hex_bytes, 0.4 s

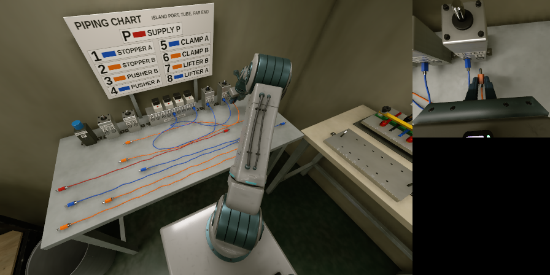R 159 572 780, -18 91 37, 90 0 43, 14. Base. Head -24 49. Camera 638, 0 76 65, 100 0 0

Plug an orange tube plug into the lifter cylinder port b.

85C7FD864800800800FFF800800800800800
